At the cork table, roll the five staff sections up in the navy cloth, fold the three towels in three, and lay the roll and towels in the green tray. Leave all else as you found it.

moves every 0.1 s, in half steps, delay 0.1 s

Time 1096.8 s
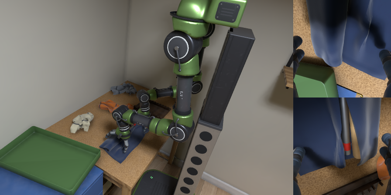C531 R509719517467593519421462547124t500429645i512570647m488570647e594641536 L479719466468593519579537452124t500571645i512430646m488430646e554640421

R503516500 L503518497
R504508499 L503510497
R506506497 L506506497
R511506494 L511504494
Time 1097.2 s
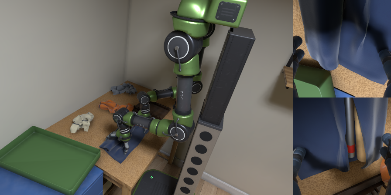C531 R509722517467593519420462547123t500430646i512570647m488570647e594641536 L479722466468593519579537452124t500571645i512430646m488430646e554640421

R518506490 L517504489
R524506487t500496499 L523504486t500503500
R530506484t500493498 L528504483t500505499
R534506483t500490497 L531504483t500508498
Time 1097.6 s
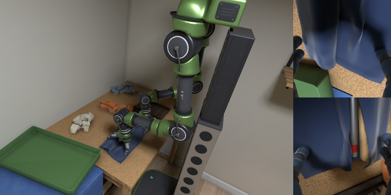C531 R511722516468593519420463547117t500436647i512570647m488570647e595641537 L481722465468593519579537452119t500566647i512430646m488430646e556640420

R535506481t500488497 L534504480t500509497
R537506483t500487496 L534504480t500510496
R537506483t500486495 L532504479t500511496
R535508484t500486495 L531504480t500512496
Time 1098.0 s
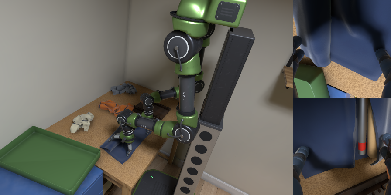C531 R515722513468593519420463548118t500435648i512570647m488570647e598641539 L485722462468593519579537452119t500566647i512430646m488430646e560639417

R534508483t500486495 L532504481t500512496
R535508484t500487495 L532506481t500511496
R537508483t500487494 L534506480
R537508483t500487494 L534506480t500511495
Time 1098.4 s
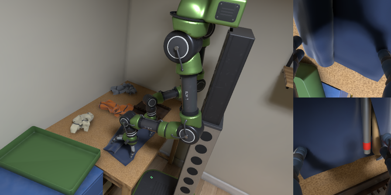C531 R520722510468593519420463548121t500431647i512570647m488570647e600640541 L489722460468593519579537452122t500569646i512430646m488430646e564637415

R537508483t500487494 L535506479
R537508483 L534504480
R535508484t500488495 L532504479t500510496
R534508486 L530504481
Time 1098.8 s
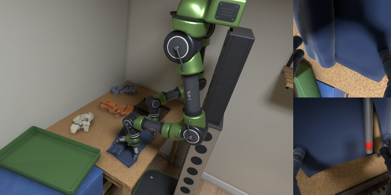C531 R525722507468593519420463548123t500429645i512570647m488570647e602639544 L494722457468593519580537452125t500572645i512430646m488430646e568636413

R531508486 L528504483
R525508489t500487495 L523504486
R520506491 L518504490t500507497
R514502497 L513500493
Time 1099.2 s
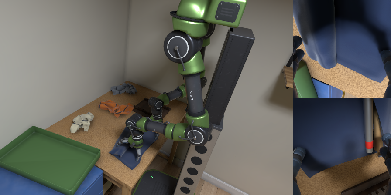C531 R529722505468593518420463548123t500429645i512570647m488570647e603639547 L498722455468593519579537452126t500573645i512430646m488430646e571634411

R508496500 L508492494t500506498
R504484501501500499500 L503480497500500500500t500505498
R501474501t500493497 L500470500499500499500
R499470501t500500499 L497470503t500497501
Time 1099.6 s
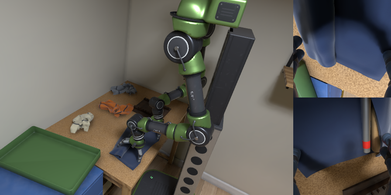C531 R530721504468593519420463548126t500420642i512570647m488570647e603639547 L499721454468593519580537452126t500578643i512430646m488430646e572633410

R497476503500500500500t500509504 L497476503t500494502
Rt500510504 Lt500494502
R499494501t500508504 L499494501t500496502
hold
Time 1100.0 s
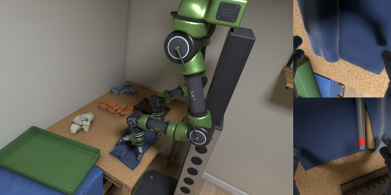C531 R530717505468593519420463548126t500425644i512570647m488570647e604638547 L499717454468593518580536452126t500573644i512430646m488430646e572633410

hold
Rt500501500
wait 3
R500502500 L500502500
hold
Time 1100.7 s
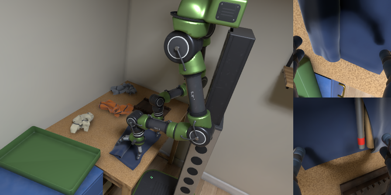C531 R530717505468593519420463548124t500429646i512570647m488570647e604638548 L498717454468593518580536452124t500571646i512430646m488430646e572633410

hold
hold
R494500503
R489500506499500499500
R477498511
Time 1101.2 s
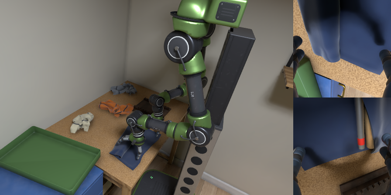C531 R529717505469593519420464548124t500429646i512570647m488570647e604638547 L498717454468593518580536452124t500571646i512430646m488430646e572633410

R470498516499500496500
R462498521497500494500
R458498523497500494500
R456498524497500494500
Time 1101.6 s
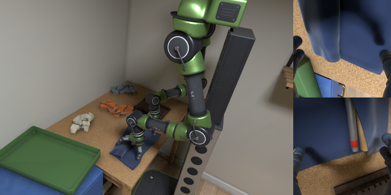C531 R523717508471594517419467548124t500429646i512570647m488570647e601640542 L498717454468593518580536452124t500571646i512430646m488430646e572633410

R456500524497500494500
R459504524494500492500 L500500500
R461510523493500487500
R466518520491500486500
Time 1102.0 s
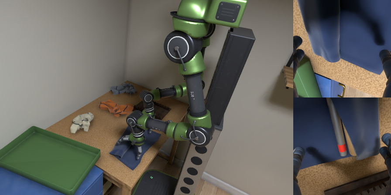C531 R517717512475596514418471549124t500429646i512570647m488570647e597641538 L498717454468593518580536452124t500571646i512430646m488430646e572633410

R472524517493500484500
R480522511493500487500
R486516509
R493508504499500496500
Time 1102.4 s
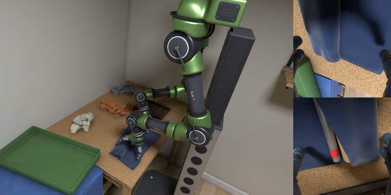C531 R512721514483598510416481550124t500429646i512570647m488570647e589642534 L498717454468593518580536452124t500571646i512430646m488430646e572633410

R500504503
hold
hold
R500502500
Re497492500 L500500500e497494503
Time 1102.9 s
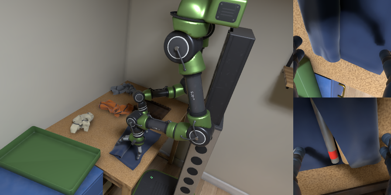C531 R512722515485598509415482550124t500429646i512570647m488570647e587642534 L498717454468593518580536452124t500571646i512430646m488430646e572633410

Re494482500 Le494484506
Re492470497 Le492474506
Re489462497 Le490466507
Re489458497 Le489464509
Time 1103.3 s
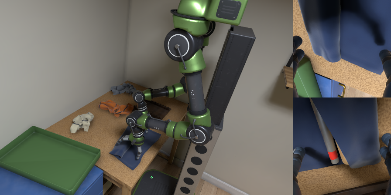C531 R511722515485598510415482550124t500429646i512570647m488570647e586640534 L498717454468593518580536452124t500571646i512430646m488430646e571631410

R503498500e489460497 Le489466509
Re490466499 Le490472507
L501498501
hold
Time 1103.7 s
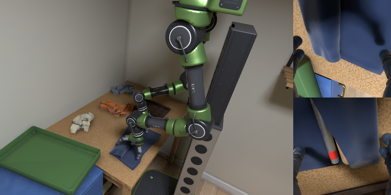C531 R512722515485598510415482550124t500429646i512570647m488570647e584632533 L498717454469593518580536452124t500571646i512430646m488430646e569624412

hold
hold
R497500503
R490500507499502499500
R480502511
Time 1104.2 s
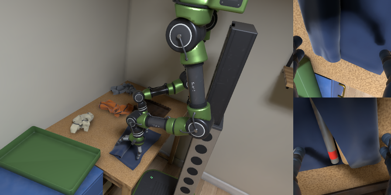C531 R511722515484598509415482550124t500429646i512570647m488570647e584632533 L498717454468593518580536452124t500571646i512430646m488430646e569624411

R476504516497502497500
R475508517496500493500
R477510514493500490500
R483514511493500487500
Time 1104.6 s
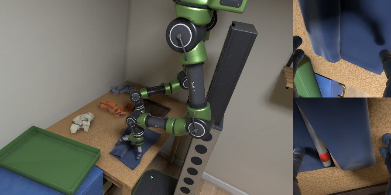C531 R507723518487599507415485551124t500429646i512570647m488570647e579632533 L498717454468593518580536452124t500571646i512430646m488430646e569624411

R487516507493500487500
R492516506491500486500
R493514504491500486500
R496512504491500486500
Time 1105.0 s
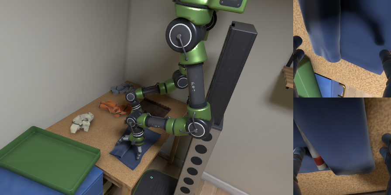C531 R505726519496600502414496552124t500429646i512570647m488570647e569631532 L498717454468593518580536452124t500571646i512430646m488430646e569624411

R497508503493500487500
R499506501494500492500
R500504500497500494500
hold
